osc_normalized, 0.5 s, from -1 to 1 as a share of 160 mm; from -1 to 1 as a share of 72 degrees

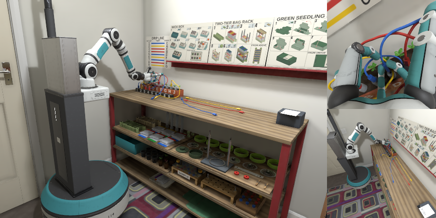R 808 90 916, 97 -16 -18, -20 -14 -97, 22, tips 0 -19 133, 112 -36 130, 12 15 133, -12 15 133, -112 -37 130. Base. Camera -622 -1312 1173, 71 65 -27, 68 -74 2

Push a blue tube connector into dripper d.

[-0.004, 0.000, -0.036, 0.000, 0.000, 0.000, 0.75, 0.000, 0.000, 0.000, 0.000, 0.000, 0.000, -0.006, 0.000, -0.004, 0.000, 0.000, 0.000, -0.013, 0.004, -0.011, 0.000, 0.000, 0.000]
